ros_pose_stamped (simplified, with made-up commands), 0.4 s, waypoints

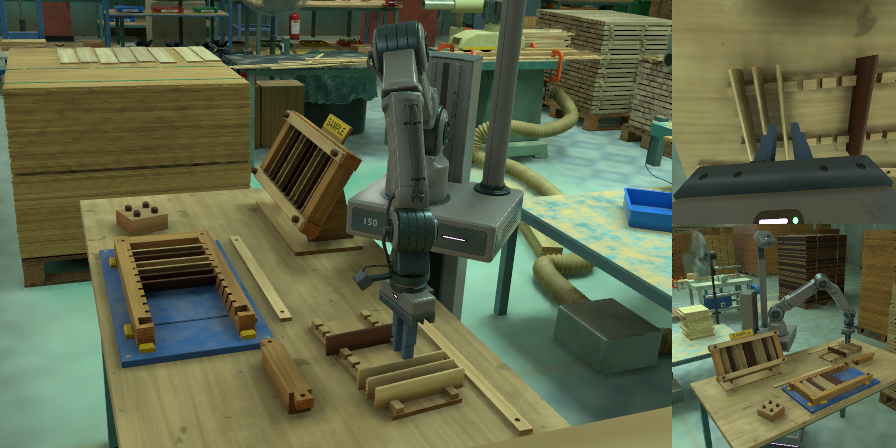R 576 166 75, -1 0 -100, -63 -78 0, 20. Base. Camera 1730 534 754, -86 -38 -35, -42 91 4
pose: {position: {x: 0.5760, y: 0.1655, z: 0.0754}, orientation: {x: 0.942, y: -0.334, z: -0.004, w: 0.000}}
gripper: {position: 0.0198}
base: {forward: 0.0000, left: 0.0000, turn_left: 0.000}

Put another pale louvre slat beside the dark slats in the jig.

pose: {position: {x: 0.5752, y: 0.1649, z: 0.0452}, orientation: {x: 0.942, y: -0.334, z: 0.001, w: -0.001}}
